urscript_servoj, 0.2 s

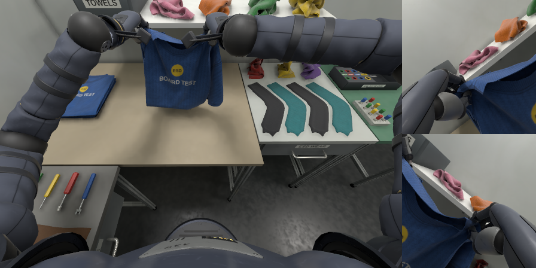R joints 105 30 -97 105 32 -64 83, 651 -29 356, 55 10 -83, 81 16 56, 0, tips 17 65 111, 24 75 129, 4 68 125, -13 72 122, -27 74 109. L joints 62 39 -40 107 29 -68 39, 671 185 354, 56 -8 -83, -82 12 -56, 0, tips 20 -65 112, 24 -82 128, 3 -75 127, -13 -72 122, -28 -74 109. Torso joints 695. Base. Head 0 54. Camera 123 0 596, 58 0 -81, 0 -100 0
servoj([1.8267, 0.5233, -1.6866, 1.8346, 0.5586, -1.1174, 1.4552]) # right
rq_move(255) # right
set_thumb([0.017, 0.065, 0.111]) # right
set_index([0.024, 0.075, 0.129]) # right
set_middle([0.004, 0.068, 0.125]) # right
set_ring([-0.013, 0.072, 0.122]) # right
set_little([-0.027, 0.074, 0.109]) # right
servoj([1.0837, 0.6879, -0.7054, 1.8676, 0.5069, -1.1932, 0.6827]) # left
rq_move(255) # left
set_thumb([0.020, -0.065, 0.112]) # left
set_index([0.024, -0.082, 0.128]) # left
set_middle([0.003, -0.075, 0.127]) # left
set_ring([-0.013, -0.072, 0.122]) # left
set_little([-0.028, -0.074, 0.109]) # left
set_torso([0.695])
set_base([0.000, 0.000, 0.0000])
set_head([-0.0015, 0.9500])

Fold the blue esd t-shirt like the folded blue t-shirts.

servoj([1.7946, 0.6024, -1.7042, 1.8427, 0.5212, -1.0622, 1.4452]) # right
set_thumb([0.020, 0.071, 0.108]) # right
set_index([0.022, 0.061, 0.127]) # right
servoj([1.0694, 0.6201, -0.7471, 1.8733, 0.4121, -1.2228, 0.7376]) # left
set_thumb([0.020, -0.074, 0.106]) # left
set_index([0.022, -0.068, 0.127]) # left
set_middle([0.004, -0.068, 0.125]) # left
set_ring([-0.013, -0.071, 0.122]) # left
set_little([-0.027, -0.074, 0.110]) # left
set_base([0.000, 0.000, 0.0006])
